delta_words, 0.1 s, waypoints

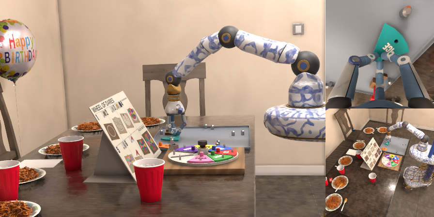R 34 500 2377, -1 100 0, -97 0 25, 8, tips 0 -11 146, 11 6 146, -11 7 146. Base. Camera 1292, -1 16 99, 100 5 0

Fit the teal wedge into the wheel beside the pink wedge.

R up 5 close 8t500513492i485491489m515491491 B500500500
